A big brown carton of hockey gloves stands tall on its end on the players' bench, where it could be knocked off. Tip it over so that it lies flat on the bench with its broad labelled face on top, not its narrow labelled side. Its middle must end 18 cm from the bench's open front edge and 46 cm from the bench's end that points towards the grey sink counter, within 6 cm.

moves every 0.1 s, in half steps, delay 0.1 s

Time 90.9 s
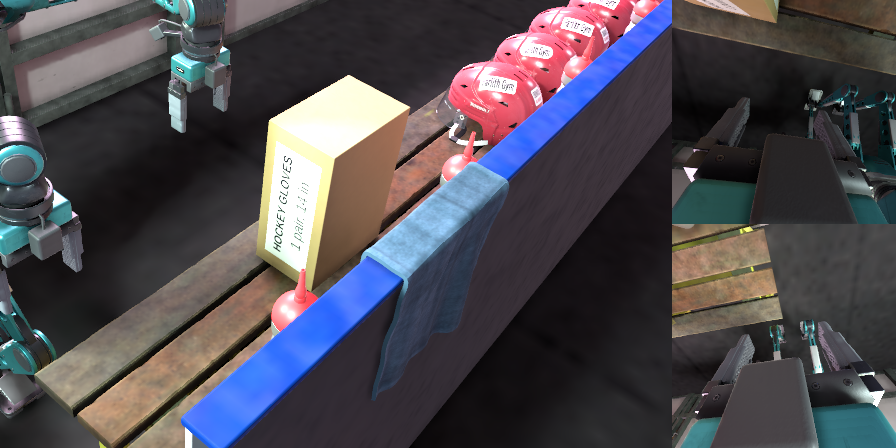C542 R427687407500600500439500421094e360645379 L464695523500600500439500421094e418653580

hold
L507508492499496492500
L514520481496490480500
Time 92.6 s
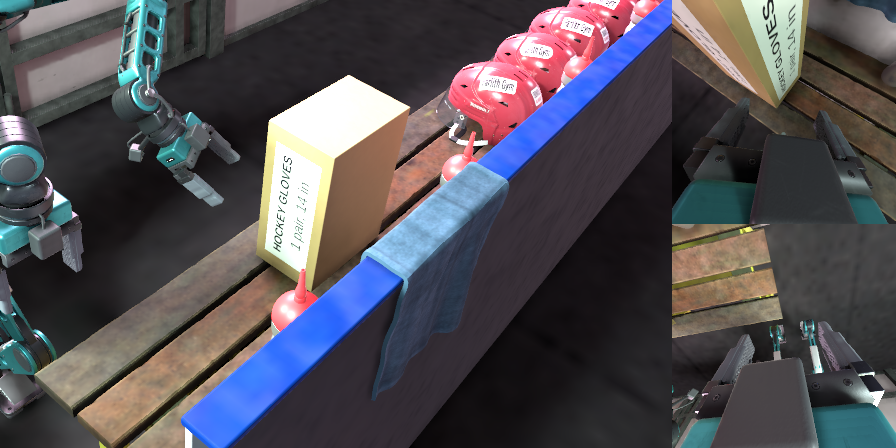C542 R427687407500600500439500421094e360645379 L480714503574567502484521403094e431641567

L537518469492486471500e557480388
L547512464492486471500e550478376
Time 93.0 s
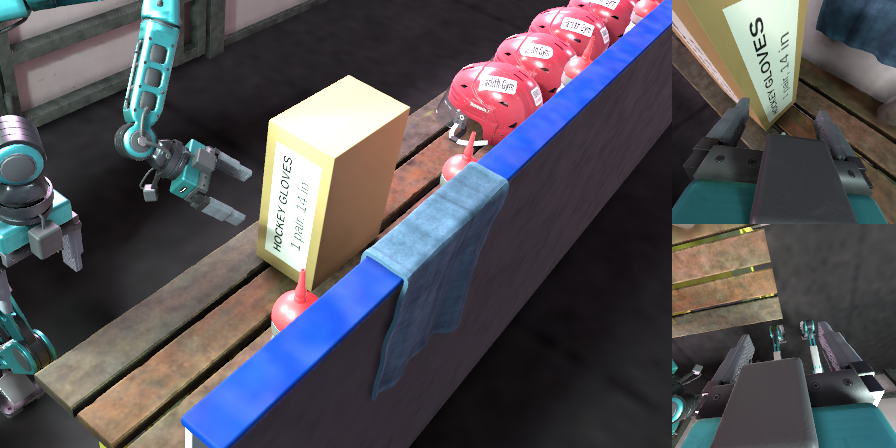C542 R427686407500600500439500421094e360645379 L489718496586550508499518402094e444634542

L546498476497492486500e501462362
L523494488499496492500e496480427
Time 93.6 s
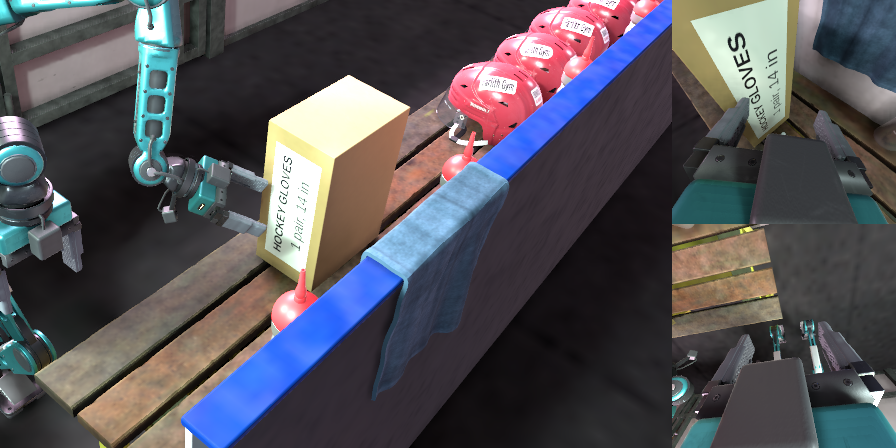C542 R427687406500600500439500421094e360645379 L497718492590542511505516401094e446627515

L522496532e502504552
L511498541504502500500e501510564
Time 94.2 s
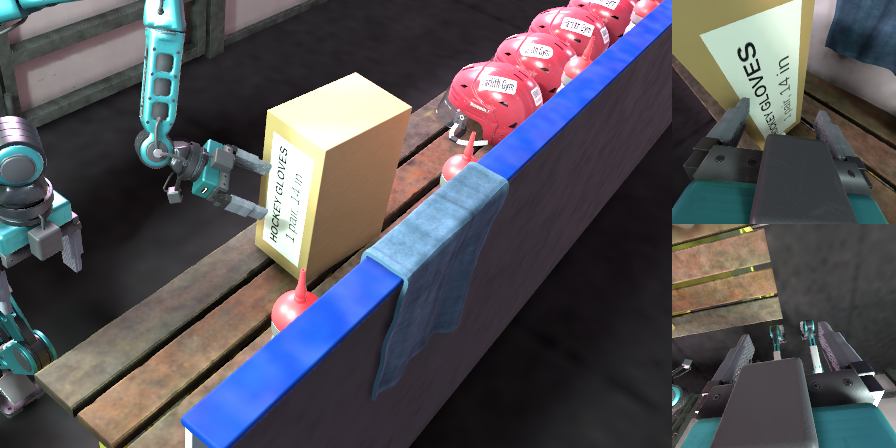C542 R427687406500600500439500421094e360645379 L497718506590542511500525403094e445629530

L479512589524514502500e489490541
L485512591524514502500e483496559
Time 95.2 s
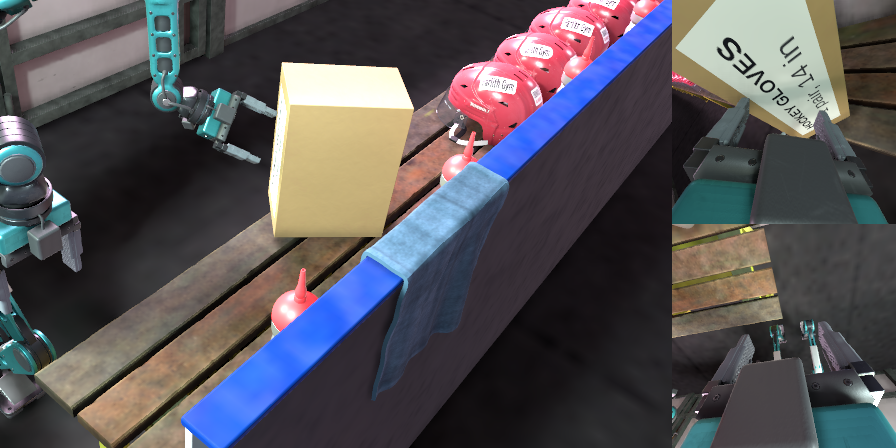C542 R427687407500600500439500421094e360645379 L495723555591542507475565428094e436627555

L538508583524514502500e490516525
L542506582524514502500
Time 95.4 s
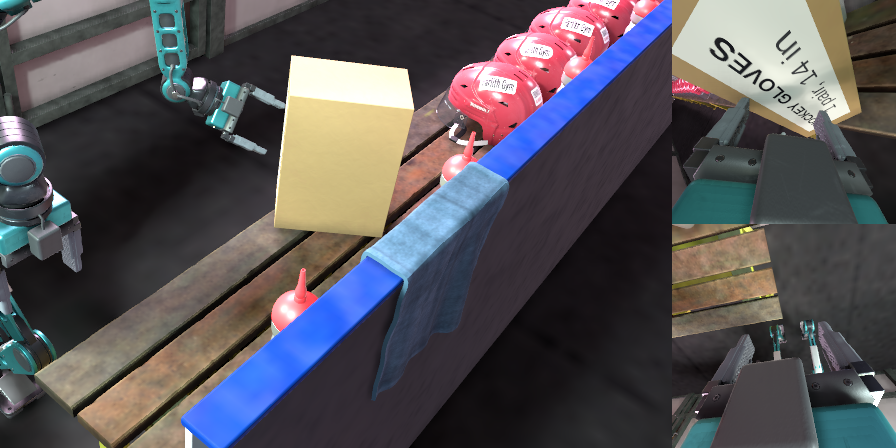C542 R427687406500600500439500421094e360645379 L499724564591542506471571436094e436628556

L546506578522512504500
L547506568520512504500e486526529
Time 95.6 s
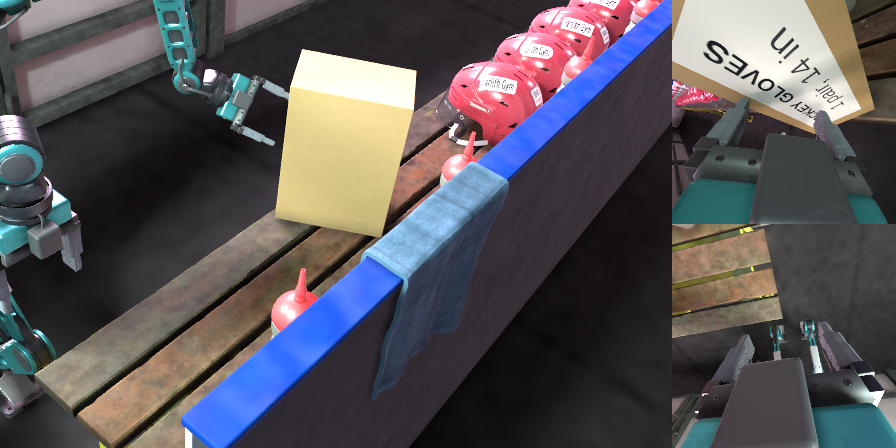C542 R427686407500600500439500421094e360645379 L503724573591542505468577444094e434630560

L542504553518510501500e484528531
L526504530510506501500
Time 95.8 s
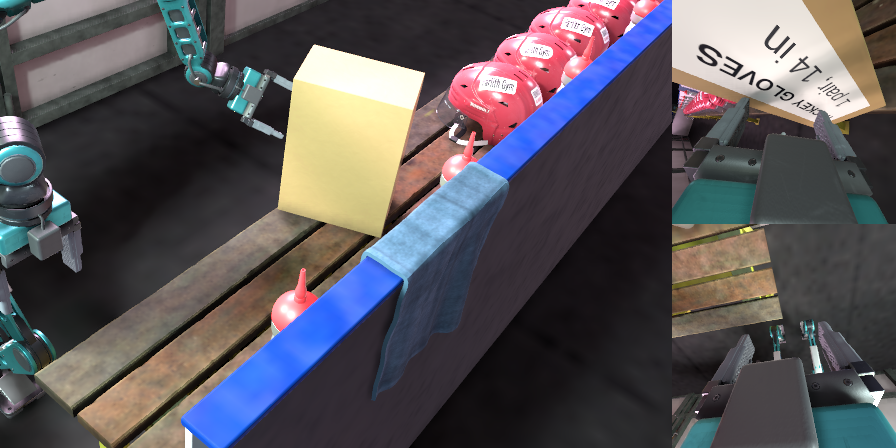C542 R427687406500600500439500421094e360645379 L508724581591542504465580452094e433633563

L511502507
L504500498500500502500
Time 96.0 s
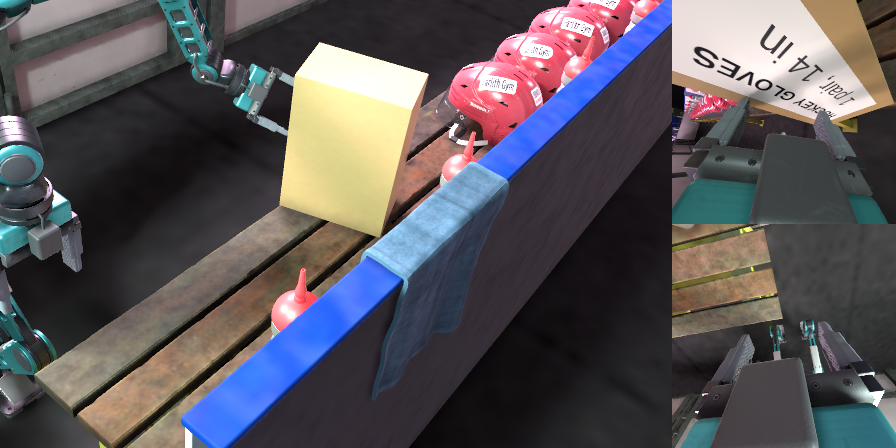C542 R427687406500600500439500421094e360645379 L510725583591542504464582455094e431636566

L502500496
hold
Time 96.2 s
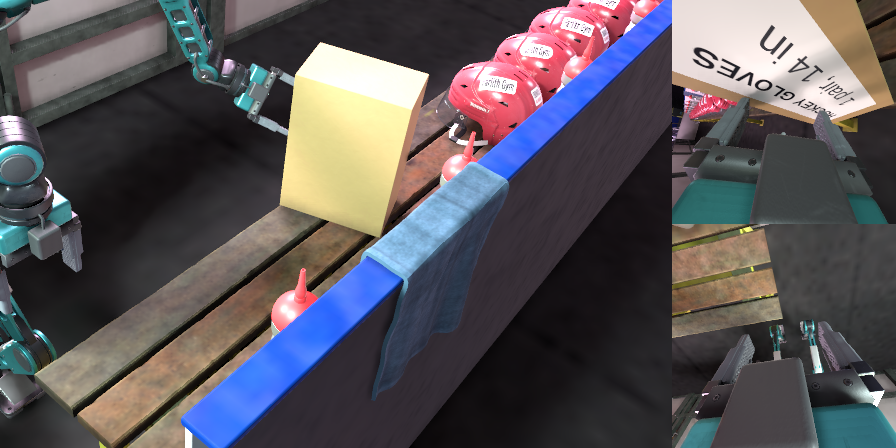C542 R427687407500600500439500421094e360645379 L510725583591542504464582455094e431636566

L498494494498502500484
L479464482491506493500
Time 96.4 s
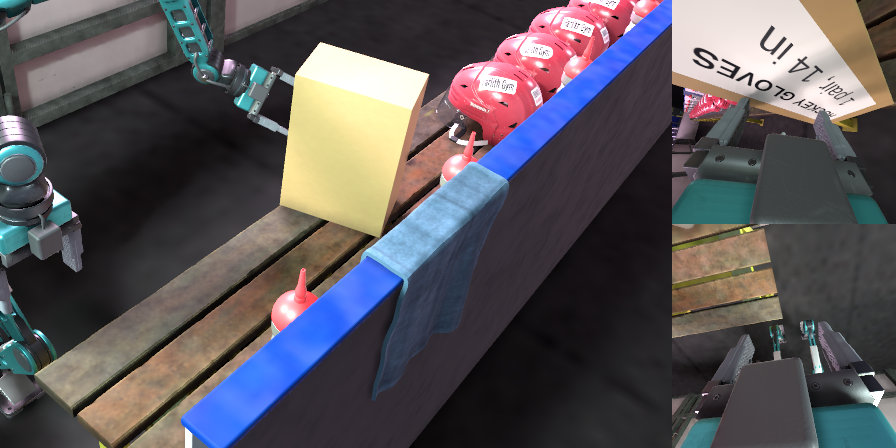C542 R427687407500600500439500421094e360645379 L510725583591542504464582455094e432636566

L462430469485510489500
L465414455481510486500e503432466
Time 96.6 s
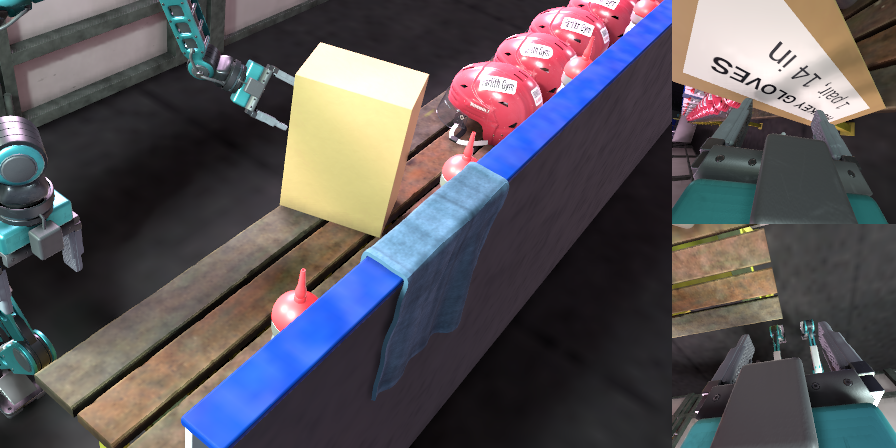C542 R427687407500600500439500421094e360645379 L507719581592539499465581452081e432633564

L479412442481510486500e499434464
L487412437481510486500e493436467
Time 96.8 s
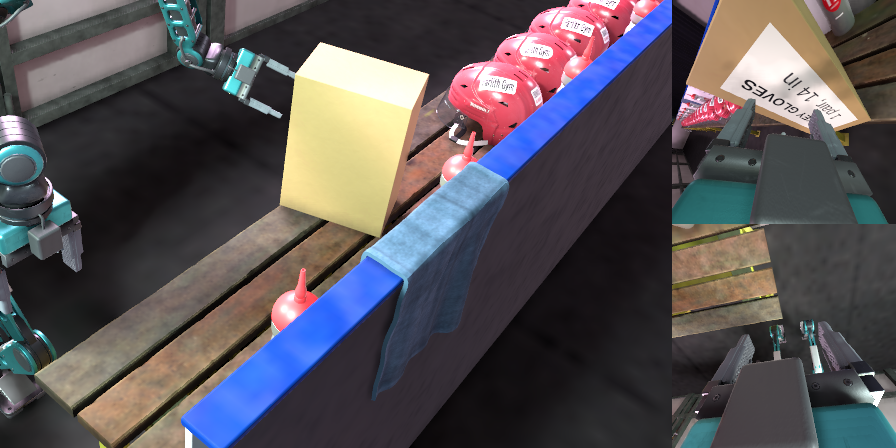C542 R427687407500600500439500421094e360645379 L503707574594533492468578447078e432621559

L489410437481510484500e486440473
L493412435481512484500e482444476
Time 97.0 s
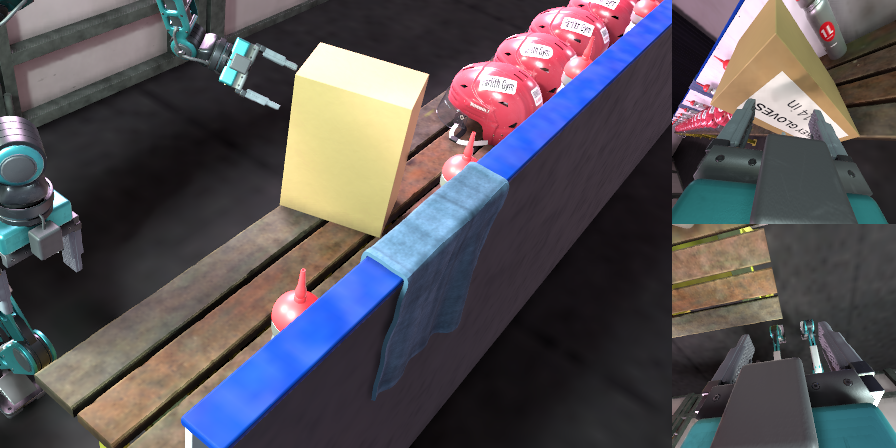C542 R427687407500600500439500421094e360645379 L502700569595529488469577443078e431617557

L505420436483512487500e481454480
L542448449487508489500e494484494
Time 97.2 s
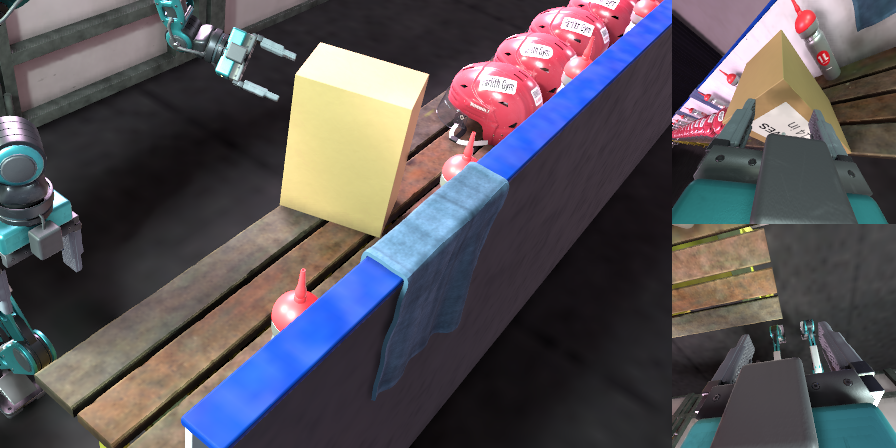C542 R427687407500600500439500421094e360645379 L502690561596522481471574439078e429611554

L577478462489506491500e509518507
L584500475492506493500e517538511
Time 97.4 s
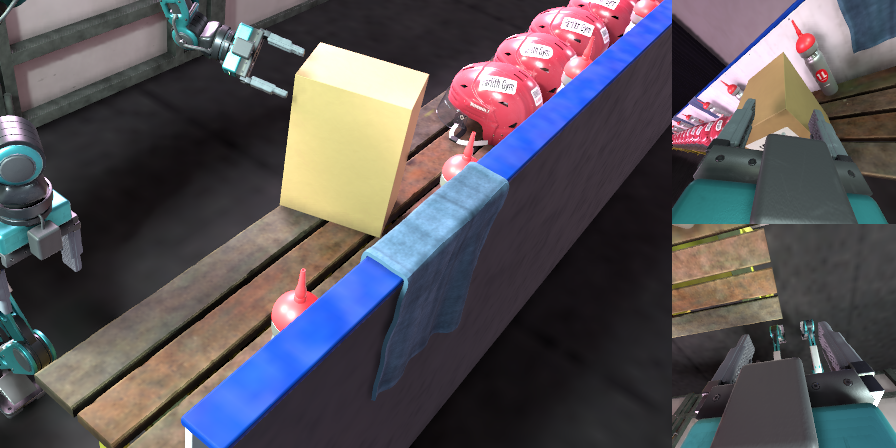C542 R427686406500600500439500421094e360645379 L508685556596518478472572437078e428608553

L572510484494504496500e519546514
L543522495e515542515
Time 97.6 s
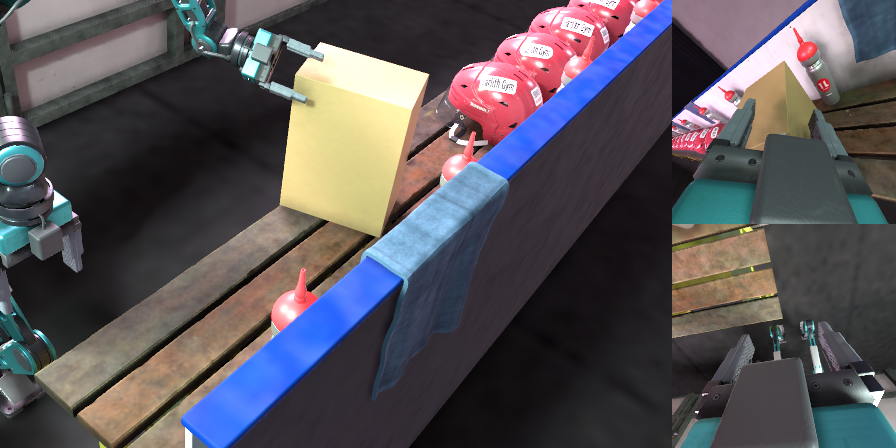C542 R427687407500600500439500421094e360645379 L517686553596515475473571435078e430612554

L516530503e509532515
L502522506e505520508
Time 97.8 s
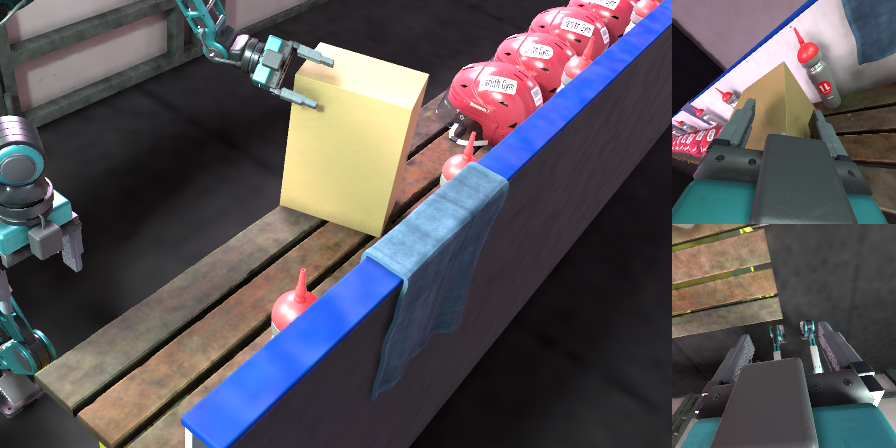C542 R427686407500600500439500421094e360645379 L521689553596514475473571435078e431617556

hold
L500506502
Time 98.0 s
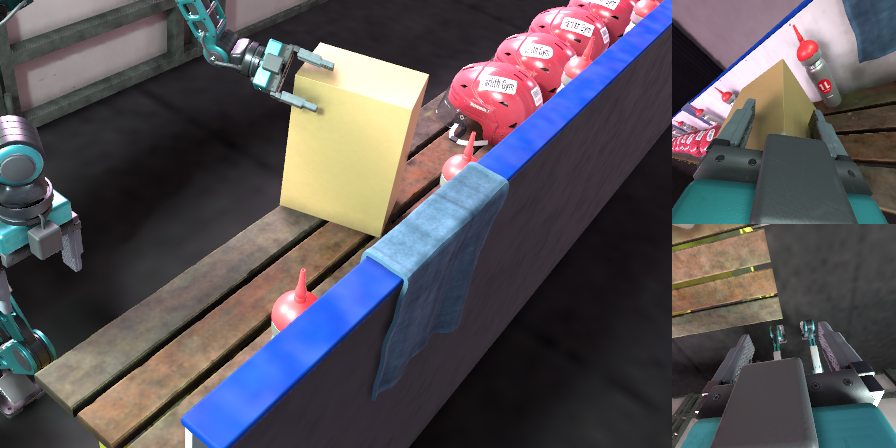C542 R427687406500600500439500421094e360645379 L521690553596513475473571435078e432619557

hold
hold
Le490506519
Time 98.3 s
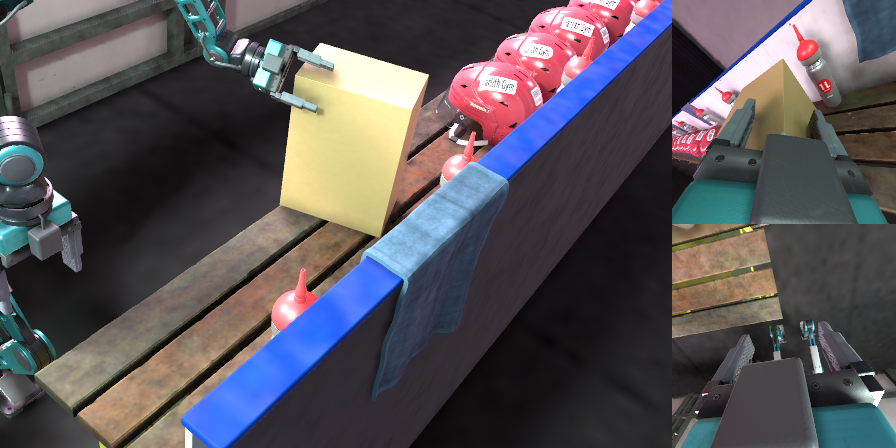C542 R427687406500600500439500421094e360645379 L521690553596513475473571435078e432619557

Le479510536
Le477512540
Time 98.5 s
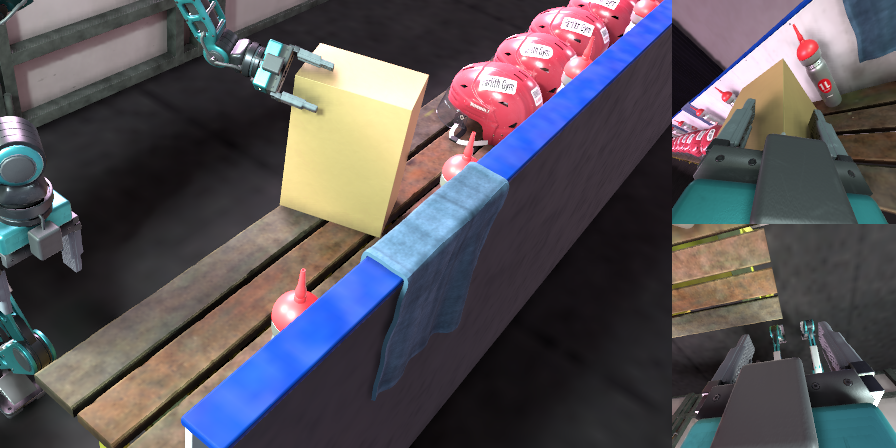C542 R427687406500600500439500421094e360645379 L521690553596514475473571435078e431619558

L500504502e477514538
Le477516536
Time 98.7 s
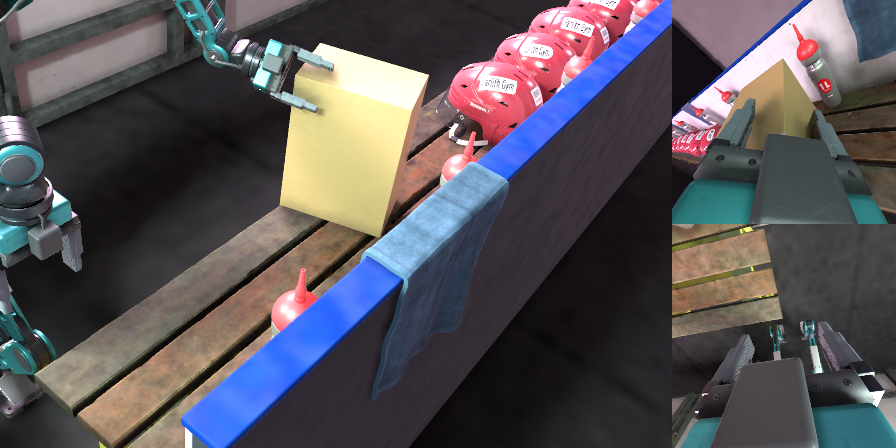C542 R427686406500600500439500421094e360645379 L521690553596514475473571435078e428621563

Le477516532
Le480516528
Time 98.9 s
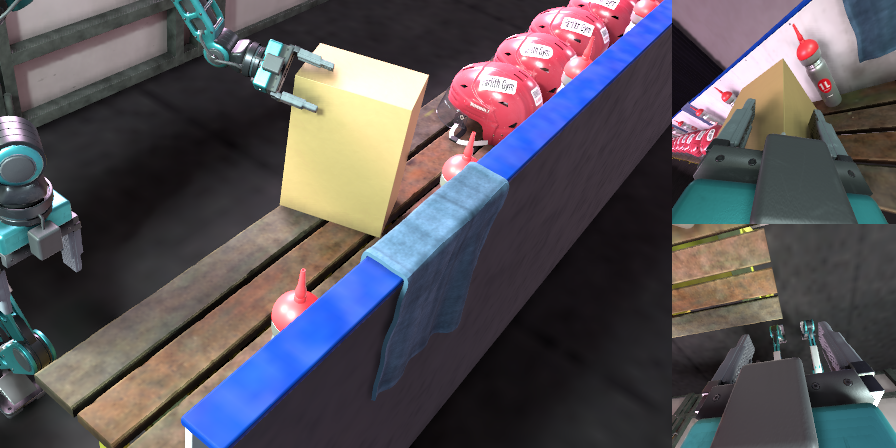C542 R427687406500600500439500421094e360645379 L521690553596514475473571435078e426622567

Le480518528
Le482520527
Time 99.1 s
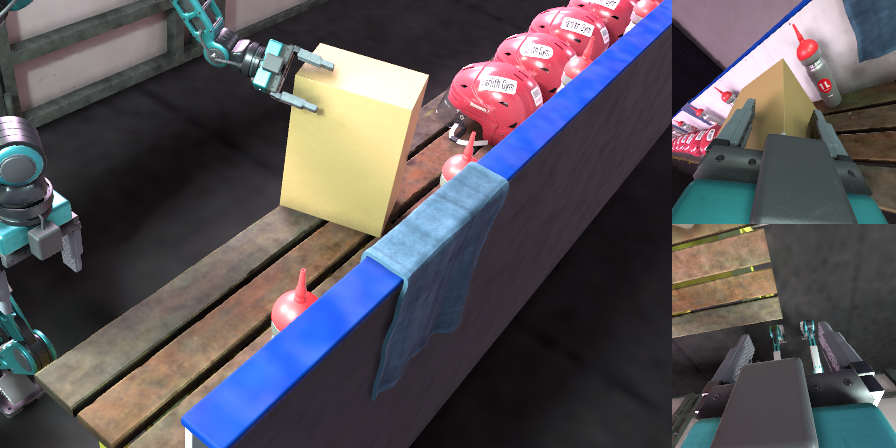C542 R427687406500600500439500421094e360645379 L521690553596514475473571435078e422625572

L497506490504500500500
L490508473510500497500
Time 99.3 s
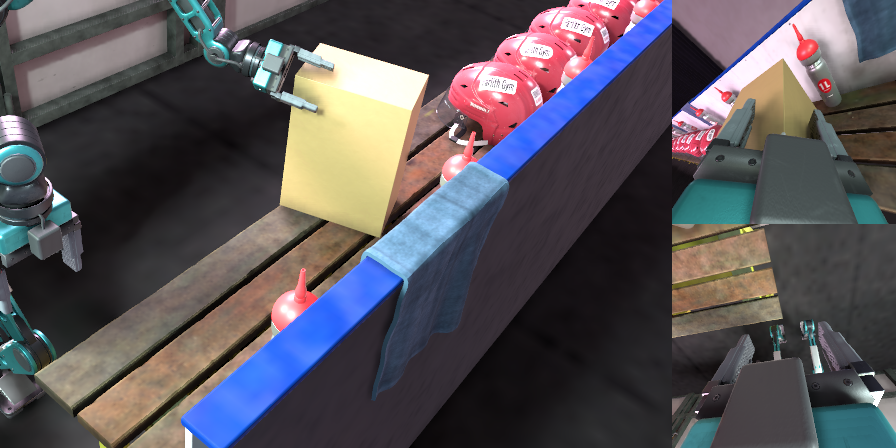C542 R427686407500600500439500421094e360645379 L521690553596514475473571435079e421626573

L484508453516500495500
L479510438523500494500
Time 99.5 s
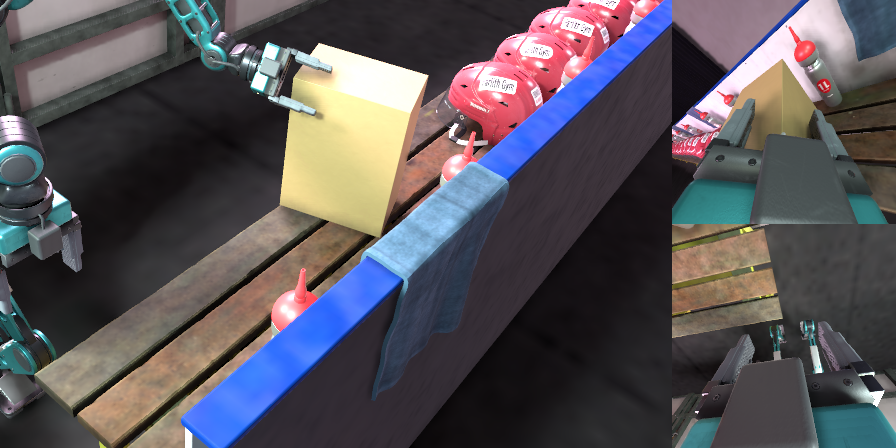C542 R427687407500600500439500421094e360645379 L520690550596512476475575439079e421626573

L476514428527500494500
L474518424529500494500
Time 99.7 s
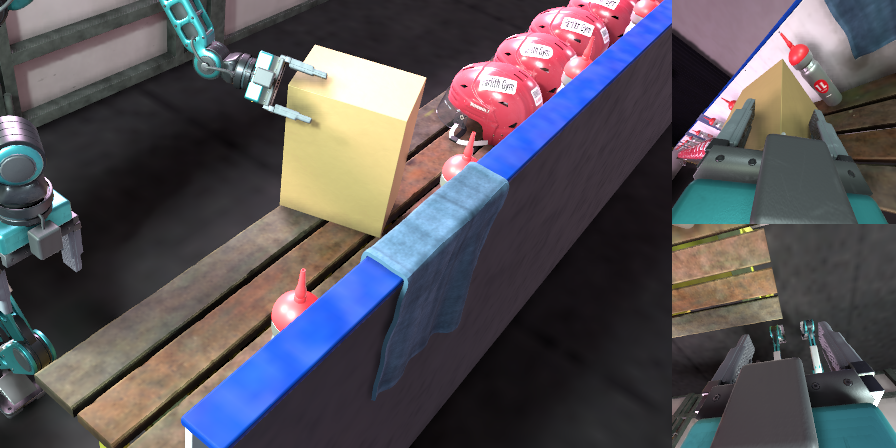C542 R427687407500600500439500421094e360645379 L517691542597511477478582446079e422627573

L472522422529502492500
L472528420529502492500
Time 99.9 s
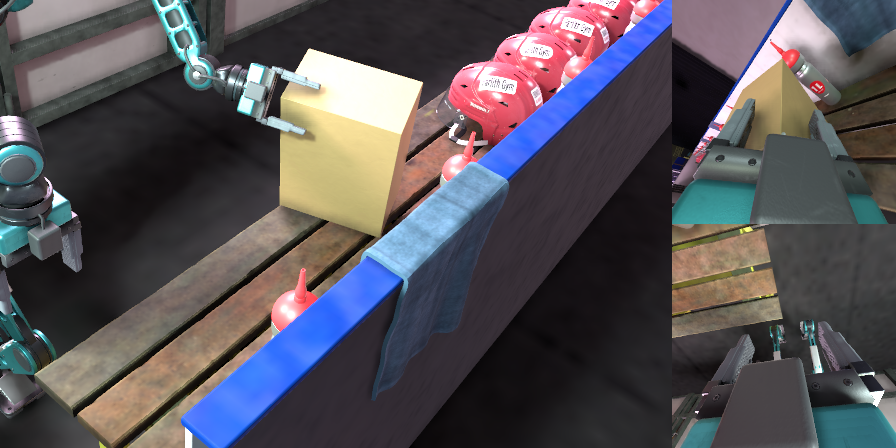C542 R427687406500600500439500421094e360645379 L514692534597511479481588456079e423629573

L474532422531500492500
L474534424531500492500
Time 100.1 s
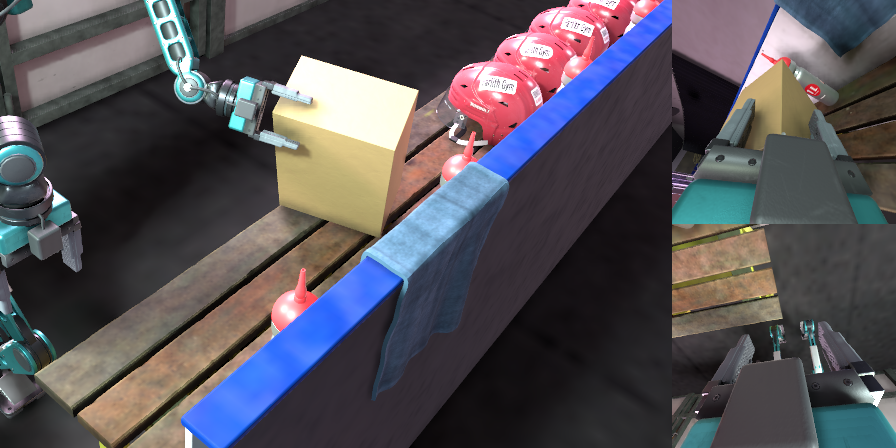C542 R427687407500600500439500421094e360645379 L511695525597509479484593466079e423635574

L476536428529500492500
L475538430529500490500
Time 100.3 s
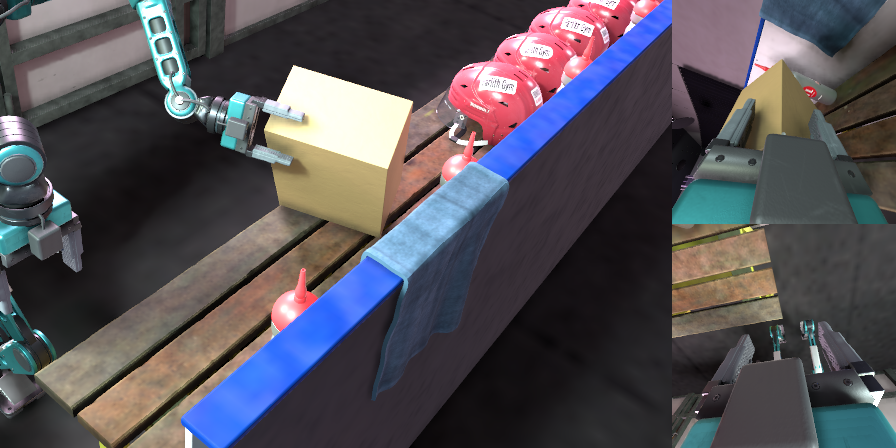C542 R427687407500600500439500421094e360645379 L509698517598508480488597477078e423646576

L473544430529502488500
L473548432529502486500
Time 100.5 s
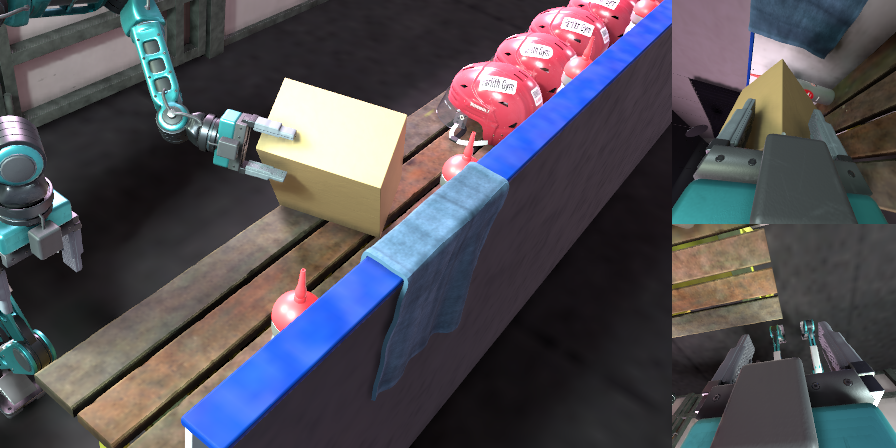C542 R427687407500600500439500421094e360645379 L506703509598506481492599488078e420662577

L475554434527504486500
L477558436525506486500
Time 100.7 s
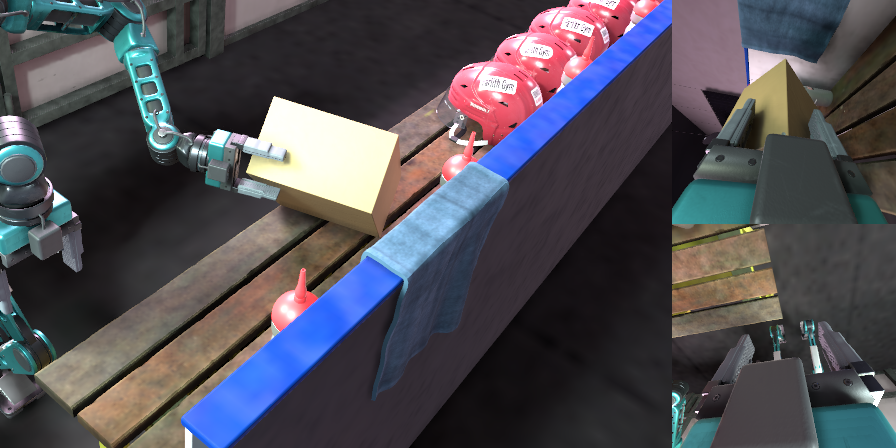C542 R427687407500600500439500421094e360645379 L503708501598503480497600499079e418676574

L477562440525506486500
L478564444525506486500
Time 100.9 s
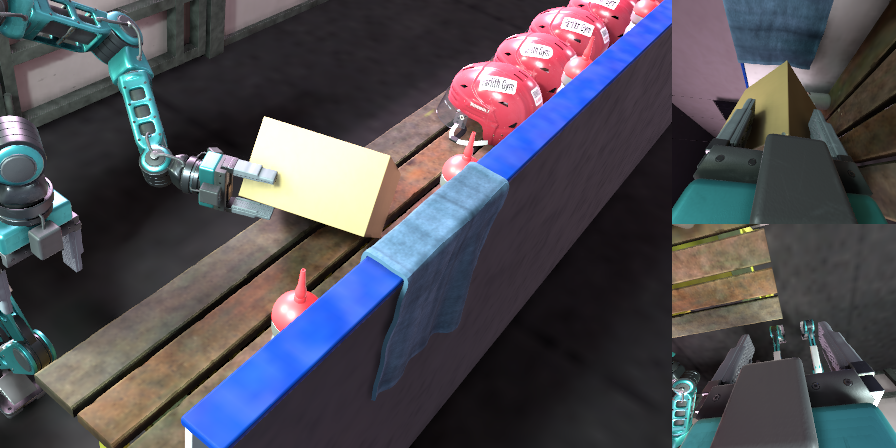C542 R427687407500600500439500421094e360645379 L500715494597500478502600508079e416686569

L480568448525506488500
L480572452527508492500
